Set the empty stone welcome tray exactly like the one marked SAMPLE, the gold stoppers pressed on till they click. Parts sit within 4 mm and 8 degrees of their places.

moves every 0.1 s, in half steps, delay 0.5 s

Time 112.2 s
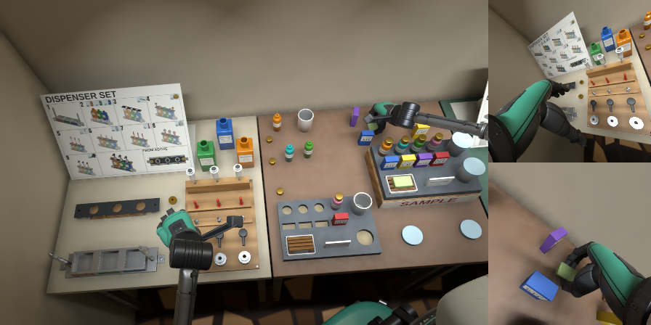C560 R604758431500600501494499600029t515525624i523568626m507569625r490540558l479540553e659678349 L461704316499600500554501416096t515512623i521394624m504394625r487393622l472396602e471678212

R452438430
R443448420
R440464411
R436472410
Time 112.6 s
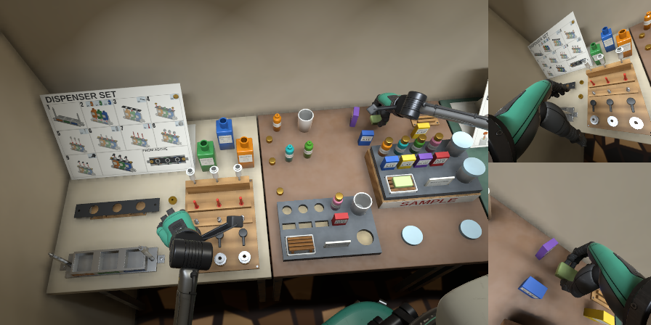C560 R603745430500600501494499600028t515525624i523568626m507569625r490541557l478542552e663673347 L461704316499600500554501416096t515512623i521394624m504394625r487393622l472396602e471678212

R434480409e481484507
R434486406e474480509
R433490405
R433496405
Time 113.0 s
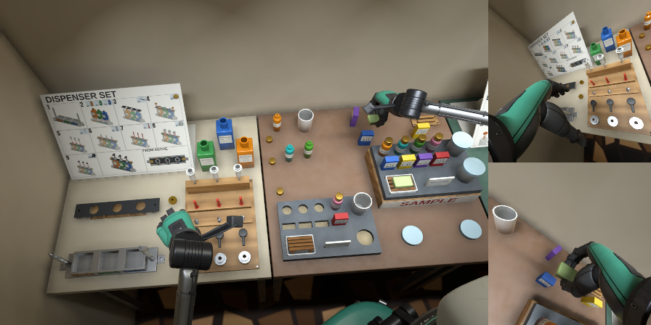C560 R594731418500600501494499600028t515525624i523568626m507569625r490543556l478542551e666667346 L461704316499600500554501416096t515512623i521394624m504394625r487393622l472396602e471678212

R433500405
R434504406e443486513
R434506406
R434508406
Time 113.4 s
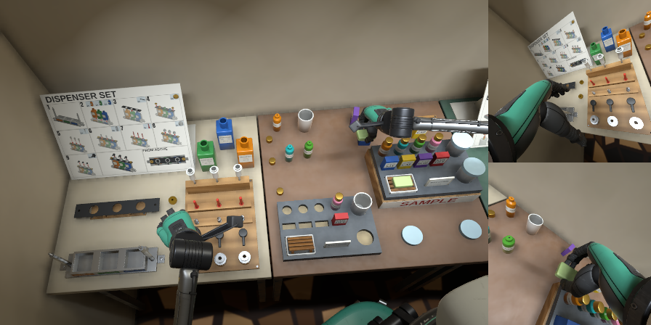C560 R581726399500600501494499600028t515525624i523568626m507569625r490543556l478542551e663665347 L461704316499600500554501416096t515512623i521394624m504394625r487393622l472396602e471678212

R435514404
R436514407500500500500e418496504
R436518407e409498499
R436522407e406502494
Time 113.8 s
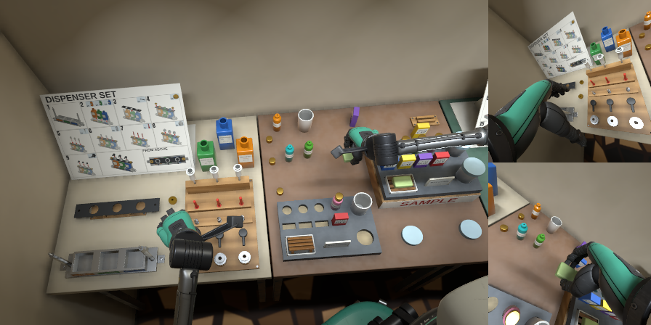C560 R568725380500600501494499600028t515525624i523568626m507569625r490543556l478542551e653663350 L461704316499600500554501416096t515512623i521394624m504394625r487393622l472396602e471678212

R437528409e406510488
R438532410e404514481
R440540411e408522477
R442548415e411528471
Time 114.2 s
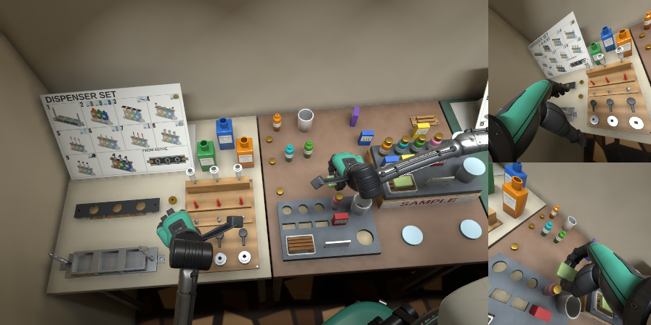C560 R554727362500600501494499600028t515525624i523568626m507569625r490543556l478542551e638663352 L461704316499600500554501416096t515512623i521394624m504394625r487393622l472396602e471678212

R449554428
R463560445
R478554467
R491542484
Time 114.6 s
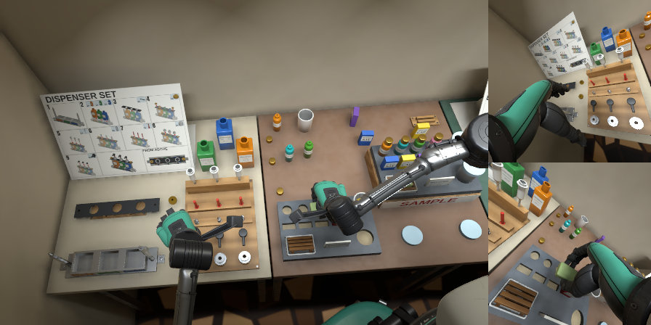C560 R541732343501600501494499600028t515525624i523568626m507569625r490543556l478542551e619665350 L460704316499600500554501416096t515512623i521394624m504394625r487393622l472396602e471678212

R497526495499500501500
R500516500
hold
Rt501510498i500493498m499493497
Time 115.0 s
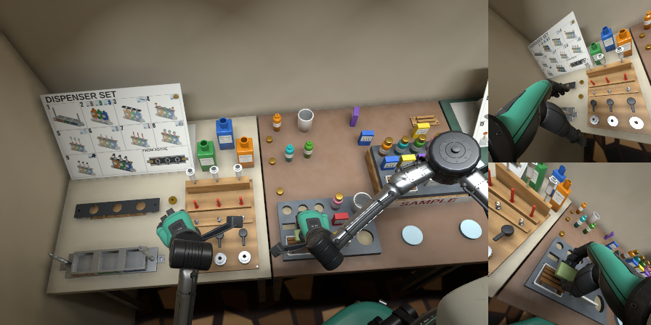C560 R531742329501600501494499600028t515525624i523568626m507569625r490543556l478542551e603672344 L460704316499600500554501416096t515512623i521394624m504394625r487393622l472396602e471678212

R501508499
hold
hold
R501508499
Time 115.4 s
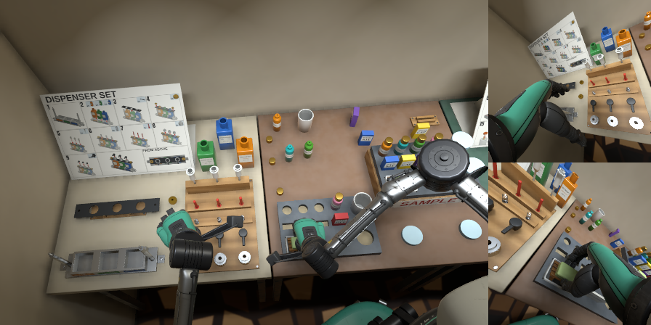C560 R529748327500600501494499600028t515526624i523569626m507569625r490543556l478542551e600675342 L461704316499600500554501416096t515512623i521394624m504394625r487393622l472396602e471678212

hold
hold
R501510499
R501514499
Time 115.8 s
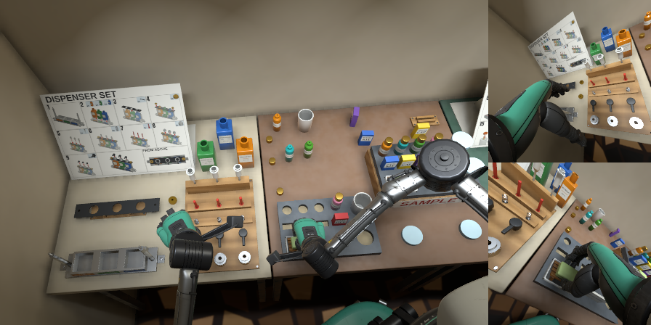C560 R529748327500600501494499600028t515526624i524569625m506569625r490543556l478542551e600676342 L461704316499600500554501416096t515512623i521394624m504394625r487393622l472396602e471678212

R501518499503502500500
R503520497
R503520497
R500500500
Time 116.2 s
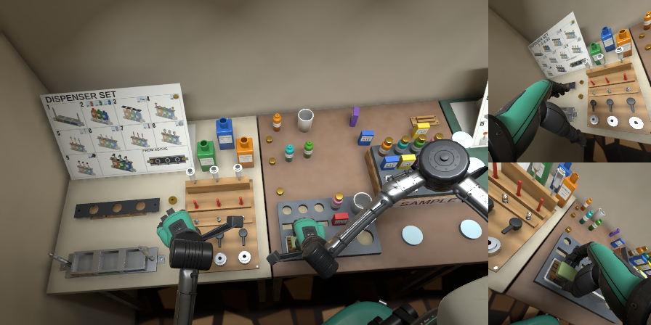C560 R529748327500600501494499600028t515526624i524569625m506569625r490543556l478542551e600676342 L461704316499600500554501416096t515512623i521394624m504394625r487393622l472396602e471678212

hold
R499498501500500500500
R501504499t501513498i499494499m500495499
hold
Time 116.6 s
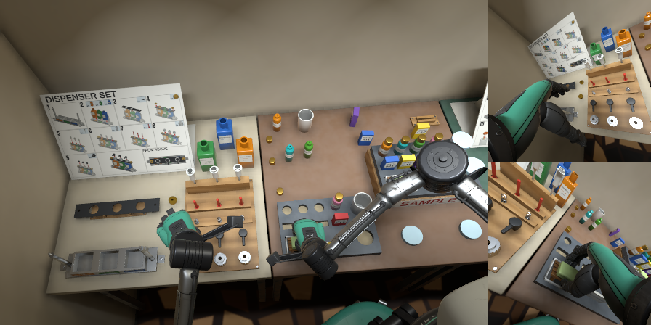C560 R529749327499600502495498600028t514526624i524569625m506570625r490543556l478542551e600676342 L461704316499600500554501416096t515512623i521394624m504394625r487393622l472396602e471678212

hold
hold
R501506501
Rt501511497
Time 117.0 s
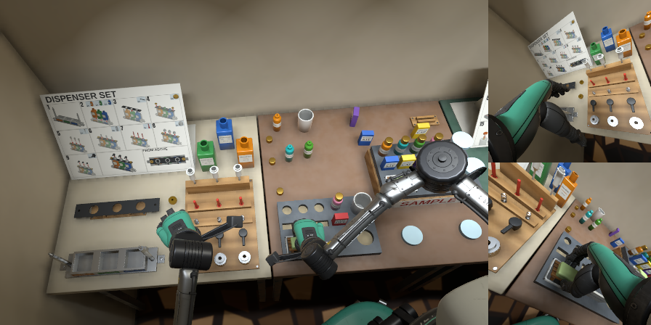C560 R529749327500600502495498600029t515524624i524568625m506568624r490543556l478542551e600676342 L460704316499600500554501416096t515512623i521394624m504394625r487393622l472396602e471678212

R501506501t501510498i499494499
hold
R500506503t501511497m500494498
R502508504t501512497
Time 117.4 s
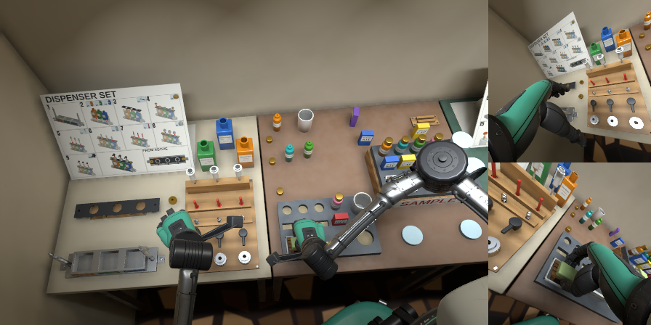C560 R529749327500600501495498600029t515525625i524568625m506569625r490543556l478542551e600676342 L460704316499600500554501416096t515512623i521394624m504394625r487393622l472396602e471678212

hold
R502506504
hold
R500506506
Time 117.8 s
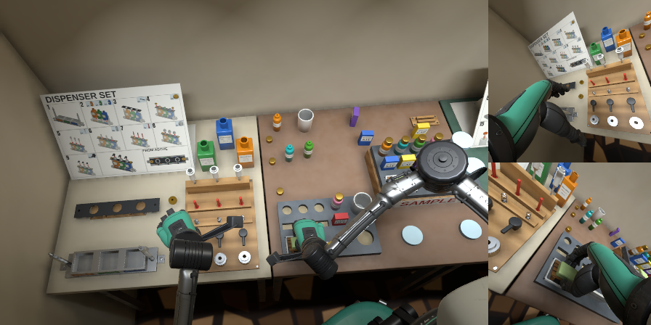C560 R529749327500600501495499600029t515524624i524568626m506569625r490543556l478542551e600677342 L461704316499600500554501416096t515512623i521394624m504394625r487393622l472396602e471678212

hold
hold
hold
R500494503
R502486504
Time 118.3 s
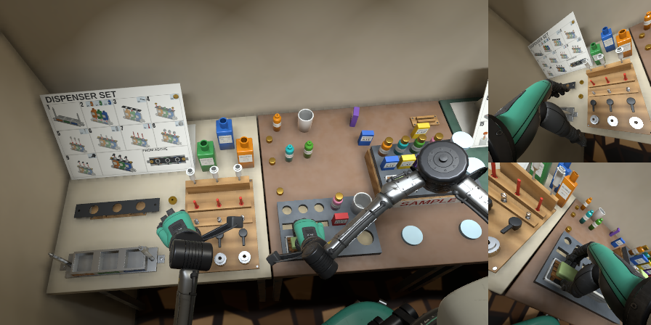C560 R529749327500600501495499600029t515524624i524568626m506569625r490543556l478542551e600677342 L461704316499600500554501416096t515512623i521394624m504394625r487393622l472396602e471678212

R502472510503504500500
R504464520501508501500
R508464539500516500500
R513474560500524500500
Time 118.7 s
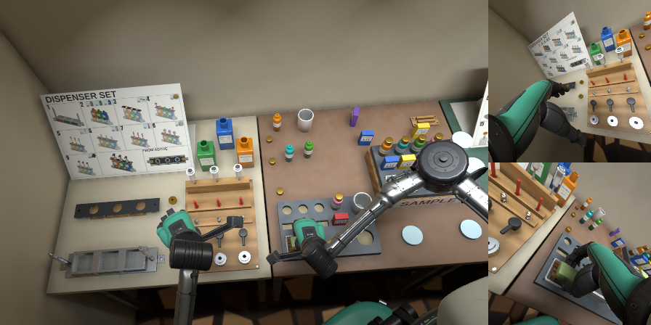C560 R529749327500600501495499600029t515524624i524568626m506569625r490543556l478542551e600677342 L461704316499600500554501416096t515512623i521394624m504394625r487393622l472396602e471678212

R516488578500534500500e520488510
R516498590500538500500
R516508593501540499500
R518514591503538500500
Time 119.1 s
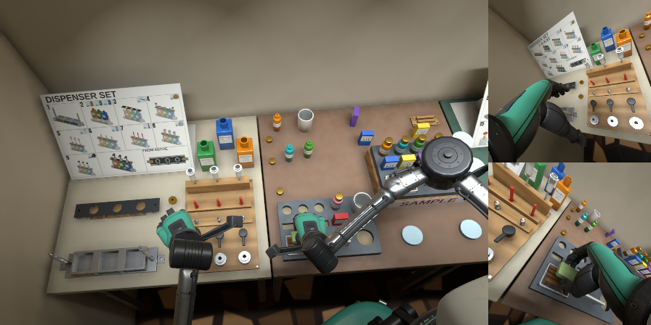C560 R530743330499600502499498600029t515524624i524568626m506569625r490543556l478542551e602674343 L460704316499600500554501416096t515512623i521394624m504394625r487393622l472396602e471678212

R518520591501538501500
R518524594501540501500
R518534591501540501500
R516540587501538501500e485518492
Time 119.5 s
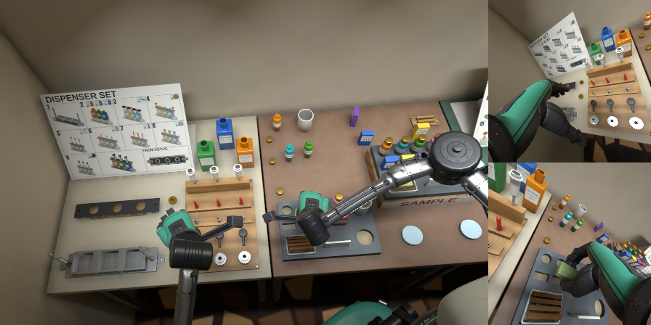C560 R533740346500600502522498598029t515524624i524568626m506569625r490543556l478542551e606673345 L461704316499600500554501416096t515512623i521394624m504394625r487393622l472396602e471678212

R514548574501530501500e482520490
R510548555503524500500e479522487
R507542531503514500500
R502532513
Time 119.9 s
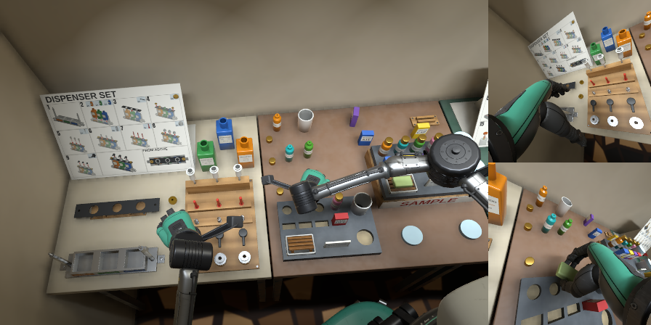C560 R537744365500600502548498588029t515524624i524568626m506569625r490543556l478542551e607676346 L461704316499600500554501416096t515512623i521394624m504394625r487393622l472396602e471678212

R500520503
R499514499
hold
hold
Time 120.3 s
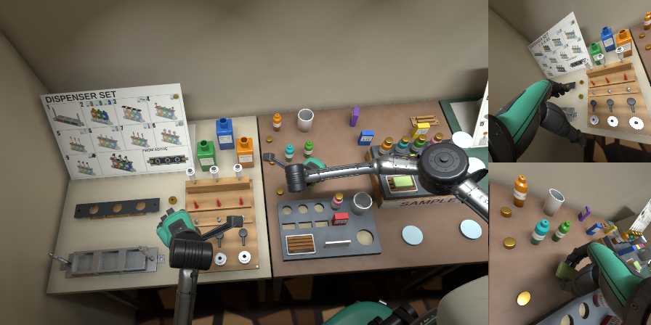C560 R539753379500600503565498576029t515524624i524568626m506569625r490543556l478542551e604681343 L460704316499600500554501416096t515512623i521394624m504394625r487393622l472396602e471678212

R500502500
hold
hold
R500502500497500500500
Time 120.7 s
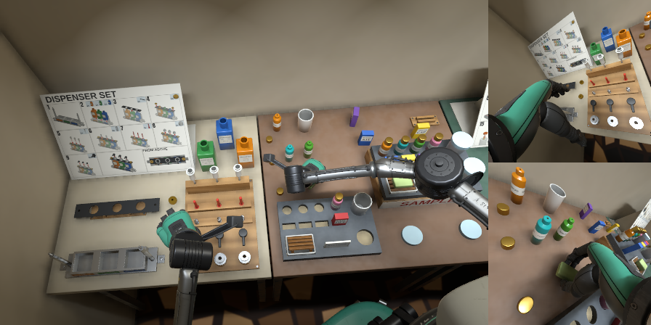C560 R539757380500600503565497576029t515524624i524568626m506569625r490543556l478542551e602684342 L461704316499600500554501416096t515512623i521394624m504394625r487393622l472396602e471678212

R500504500
R500506500497500500500
R501510499
R501510499
R500510500
R500510500
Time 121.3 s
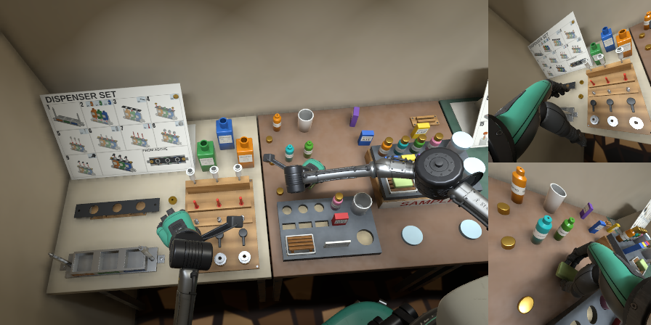C560 R539757380500600503565498576029t515524624i524568626m506569625r490543556l478542551e602684342 L461704316499600500554501416096t515512623i521394624m504394625r487393622l472396602e471678212

R500510500
R500508500
R500506500
R500506500
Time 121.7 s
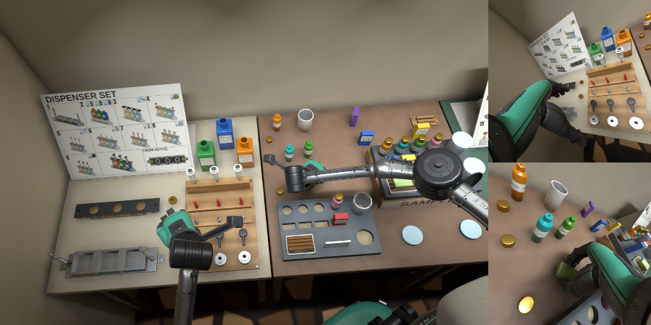C560 R540758380500600502565499576029t515524624i524568626m506569625r490543556l478542551e602685342 L461704316499600500554501416096t515512623i521394624m504394625r487393622l472396602e471678212

R500502500
hold
hold
hold
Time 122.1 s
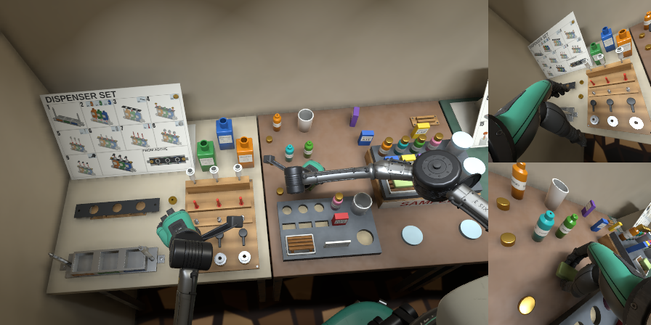C560 R540759380500600502565499576029t515524624i524568626m506569625r490543556l478542551e602686342 L461704316499600500554501416096t515512623i521394624m504394625r487393622l472396602e471678212

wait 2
Rm500495498
Rt501506499i500497499m500498499
Rt500499500i500501500m500501500
hold
Rt500498500i500502500m500501500
Rt500498500i500502500m500502500
Rt500497500i500503500m500503500
Rt500490500i500510500m500509500r500499502l500499501
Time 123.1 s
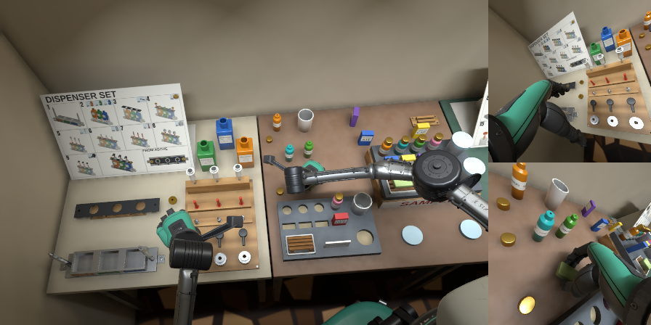C560 R540759380500600502565499576029t515524624i524568626m506569625r490543556l478542551e602686342 L461704316499600500554501416096t515512623i521394624m504394625r487393622l472396602e471678212

Rt500485500i500514500m500514500r500498506l501498505
Rt500483500i500517500m500517500r500498504l501499504
Rt500486500i500515500m500515500r500499507l501499506
Rm500510500r500499505
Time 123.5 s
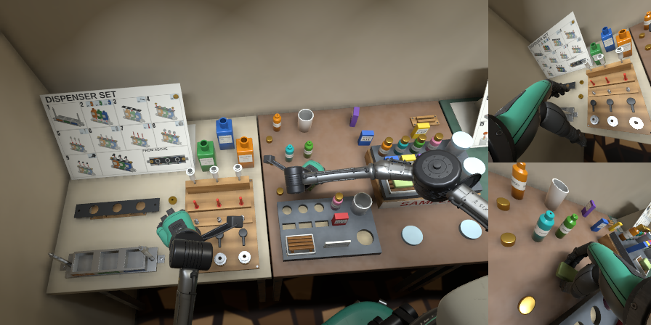C560 R540759380500600502565499576033t515522624i524570626m506570625r490543556l478542551e602686342 L461704316499600500554501416096t515512623i521394624m504394625r487393622l472396602e471678212

Rr500499505l500499504
Rr500500502l500500502
Rr500500501
hold
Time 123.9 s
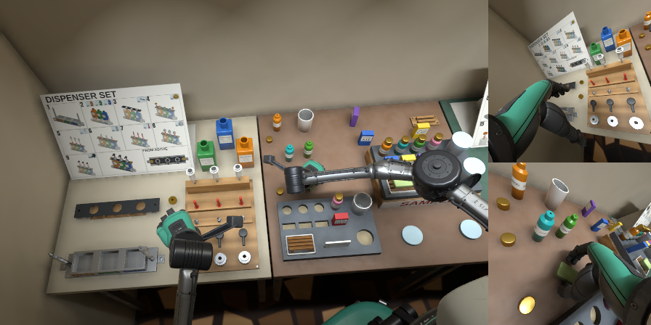C560 R540759380500600502565499576061t515508624i524585626m506585625r490541560l478540554e602686342 L461704316499600500554501416096t515512623i521394624m504394625r487393622l472396602e471678212

hold
R500496500
R500484500
R500474494499492501500
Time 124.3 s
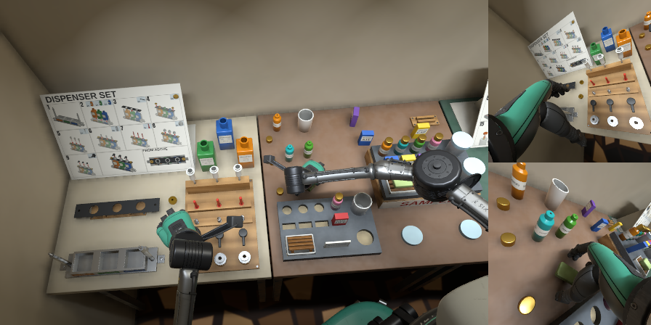C560 R539759380500600502565499576079t515499624i524594626m506594625r490540566l478539559e602686342 L461704316499600500554501416096t515512623i521394624m504394625r487393622l472396602e471678212

R498466485499482504500
R497466476497472506500
R497466470496466507500
R497472468496462507500
R497474468496460507500
R495478469495460509500e543472517
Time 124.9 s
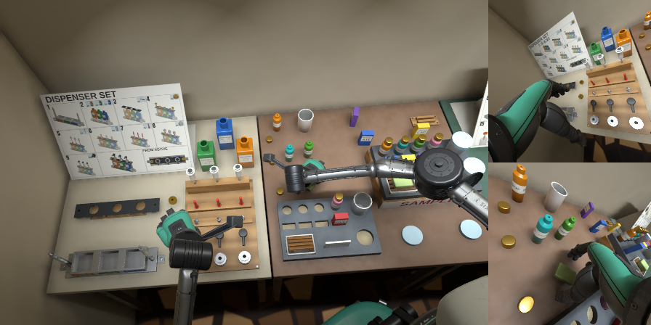C560 R539756379500600502564499577079t515499624i524594626m506594625r490540566l478539559e603684343 L460704316499600500554501416096t515512623i521394624m504394625r487393622l472396602e471678212

R494480468495460509500
R495482466495460509500
R495482466496460510500
R495484469496460510500
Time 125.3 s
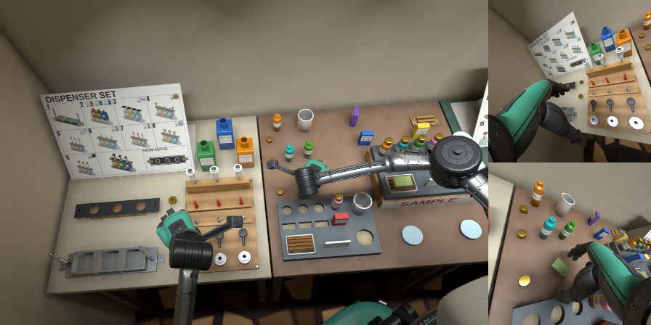C560 R538750374495600499545503589079t515499624i524594626m506594625r490540566l478539559e611680347 L461704316499600500554501416096t515512623i521394624m504394625r487393622l472396602e471678212

R495484469496460507500
R495486469496462507500e536484505
R495486466495462509500e534484504
R495488466495460509500
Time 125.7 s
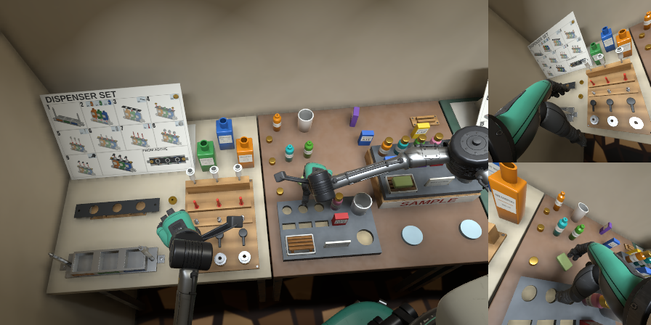C560 R537745367491599494518507598079t515499624i524594626m506594625r490540566l478539559e620676350 L460704316499600500554501416096t515512623i521394624m504394625r487393622l472396602e471678212

R494488468496460510500
R494490468496460510500
R494490468495460509500
R494492468496460507500
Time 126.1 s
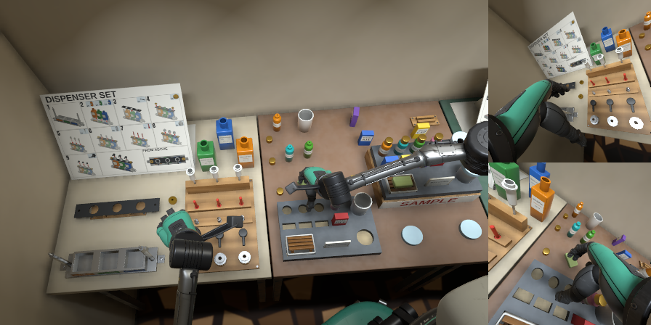C560 R536742360487599489490510599079t515499624i524594626m506594625r490540566l478539559e627674352 L461704316499600500554501416096t515512623i521394624m504394625r487393622l472396602e471678212

R495492469496460507500e524492500
R495492466495460509500e521492500
R494492468496462510500e521494500
R494494468496462510500
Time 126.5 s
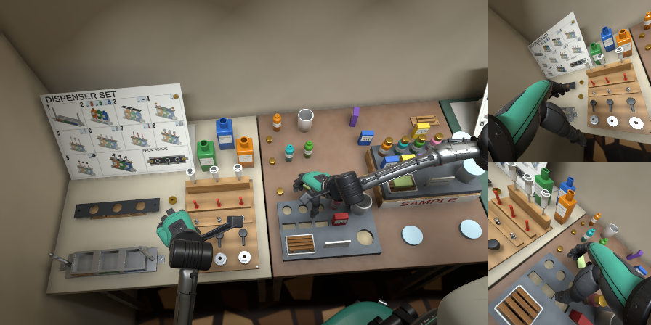C560 R535739353485597483462511592079t515499624i524594626m506594625r490540566l478539559e634673352 L461704316499600500554501416096t515512623i521394624m504394625r487393622l472396602e471678212

R494494468495460509500
R494496468495460509500
R494498468495460509500
R494500468496460507500
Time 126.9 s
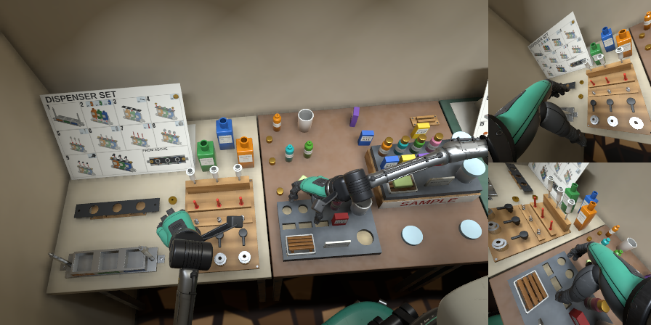C560 R533737346486596476438510578079t515499624i524594626m506594625r490540566l478539559e639672352 L461704316499600500554501416096t515512623i521394624m504394625r487393622l472396602e471678212

R494502468495460509500
R493502466496460510500
R493504466496460510500
R493508466496460507500e487514499
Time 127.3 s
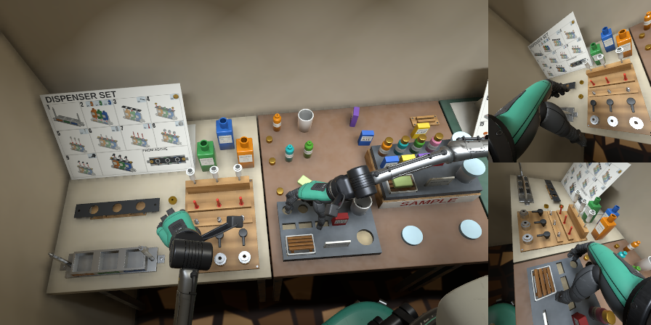C560 R532735340488595470418508557079t515499624i524594626m506594625r490540566l478539559e641673352 L461704316499600500554501416096t515512623i521394624m504394625r487393622l472396602e471678212

R494514468496460507500e484518499
R495522469496464507500
R496532472496468507500
R498532482497478506500
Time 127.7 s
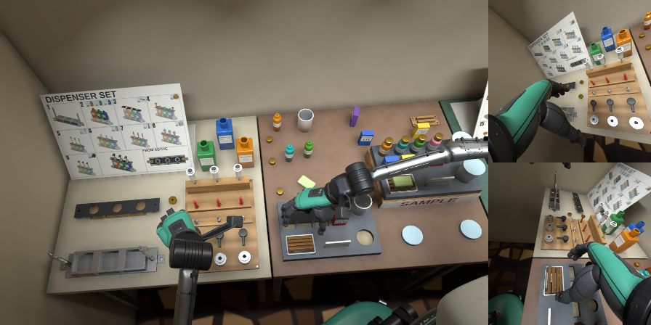C560 R531735333492593465405504532079t515499624i524594626m506594625r490540566l478539559e641675352 L461704316499600500554501416096t515512623i521394624m504394625r487393622l472396602e471678212

R500534492
R500524497
R500516500500498500500
R500508500
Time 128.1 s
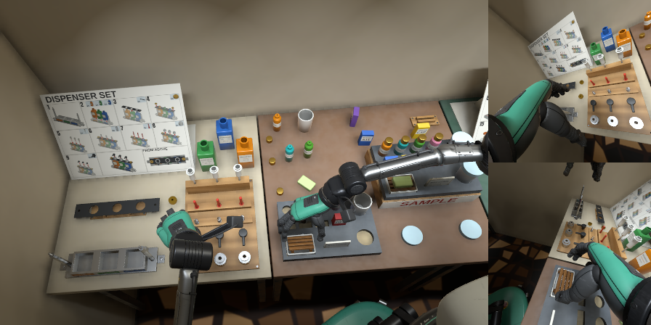C560 R530737326497592461400499506079t515499624i524594626m506594625r490540566l478539559e638680352 L461704316499600500554501416096t515512623i521394624m504394625r487393622l472396602e471678212

R500506500500500500500
hold
hold
hold
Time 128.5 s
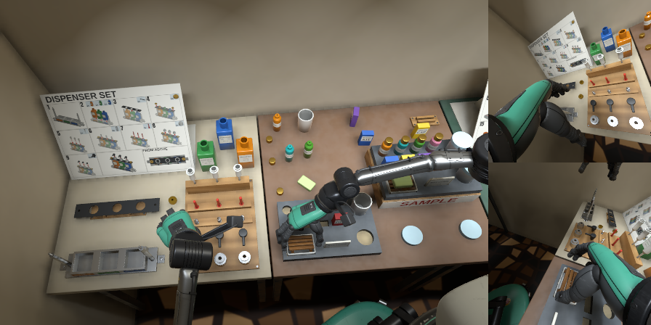C560 R529743324499592460400497496079t515499624i524594626m506594625r490540566l478539559e636685351 L461704316499600500554501416096t515512623i521394624m504394625r487393622l472396602e471678212

R500502503
R502504504
R503504505501502501500
R503504505
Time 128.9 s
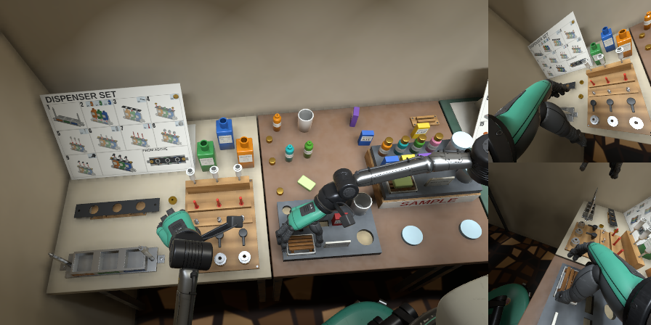C560 R529744324499592460400497495079t515499624i524594626m506594625r490540566l478539559e636686351 L461704316499600500554501416096t515512623i521394624m504394625r487393622l472396602e471678212

R503512505
R502520504
R500526503
R500524500
R500520500
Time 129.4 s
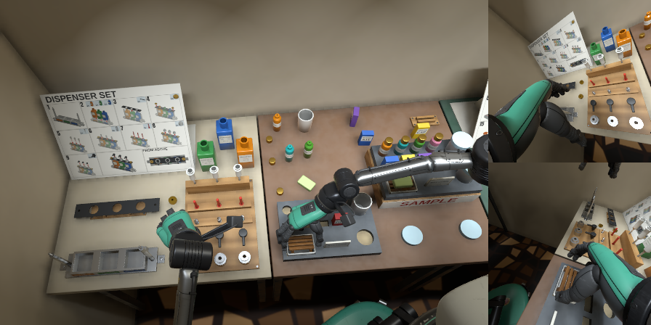C560 R530744325498592460400497496079t515499624i524594626m506594625r490540566l478539559e636686351 L460704316499600500554501416096t515512623i521394624m504394625r487393622l472396602e471678212

R500518500
R500516500
R500514500
R500508500
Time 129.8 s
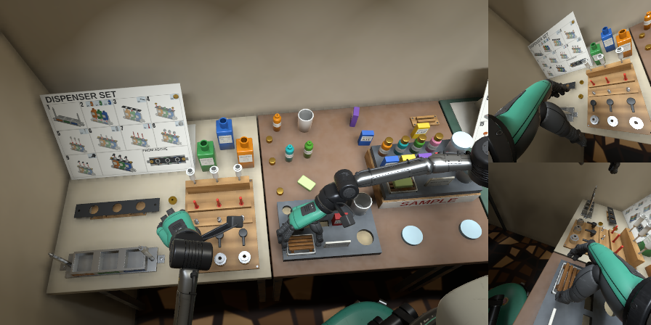C560 R530748325498592460400497496079t515499624i524594626m506594625r490540566l478539559e636687351 L461704316499600500554501416096t515512623i521394624m504394625r487393622l472396602e471678212

R500506500
hold
hold
hold
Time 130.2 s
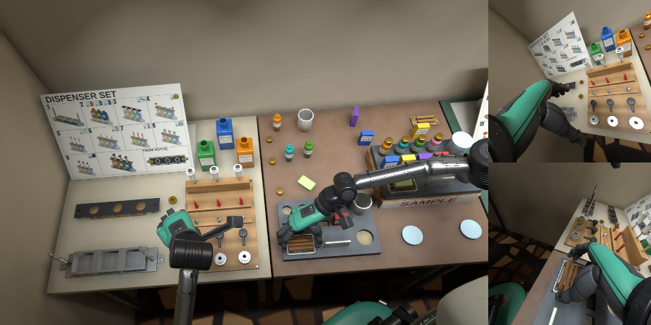C560 R530751325498592460400497496079t515499624i524594626m506594625r490540566l478539559e636689350 L461704316499600500554501416096t515512623i521394624m504394625r487393622l472396602e471678212

Rt500506500i500496499m500495500
Ri500491499
Ri500496500m500495500
Rt500505500i500496500m500495500
Rm500498500
Rt501509500i499494500m500497500r500500497l500500498
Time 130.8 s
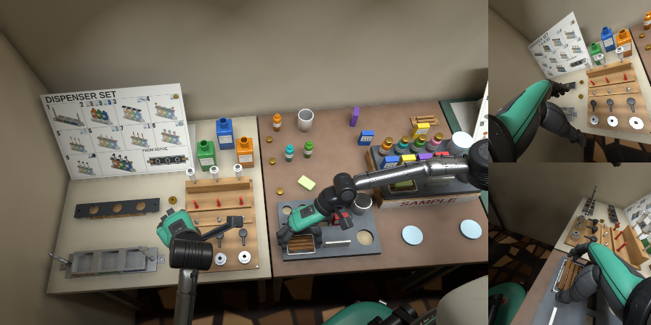C560 R530752325498592460400497496079t515499624i524594626m506594625r490540566l478539559e636690350 L461704316499600500554501416096t515512623i521394624m504394625r487393622l472396602e471678212

Rt501514500i499493500m500495500l501500497
Rr500500497
Rt501514499i500491500m500493499r500500497l501501498
Ri500490500r500500497l501500498
